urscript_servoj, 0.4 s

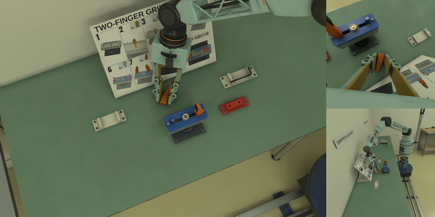R joints -8 62 68 30 58 64, 964 283 33, -12 41 -90, 96 29 0, 33. Torso joints 164. Base. Camera 680 740 1244, 20 -31 -93, -85 -52 -1
servoj([-0.1468, 1.0853, 1.1794, 0.5221, 1.0111, 1.1169])
rq_move(208)
set_torso([0.164])
set_base([0.000, 0.000, 0.0000])

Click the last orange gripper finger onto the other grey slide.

servoj([-0.1466, 1.0842, 1.1787, 0.5215, 1.0128, 1.1179])
rq_move(255)
set_base([0.000, 0.000, 0.0004])
